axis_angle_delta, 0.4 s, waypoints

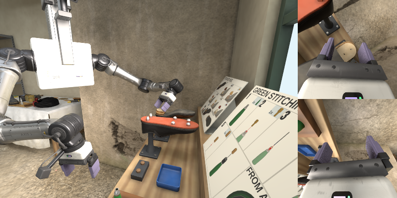R 576 -95 101, 2 14 -99, -79 -61 -10, 94. L 477 404 213, -15 -68 -72, -98 21 0, 67. Base. Camera 1036 -186 456, -73 64 -23, 66 75 0

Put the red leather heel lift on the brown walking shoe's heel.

right position: 0.0 0.0 0.0
left position: 0.1 0.4 1.9; rotation: 0.04 0.24 0.97 2.1; gripper: 5.8
base: 0.0 0.0 0.0
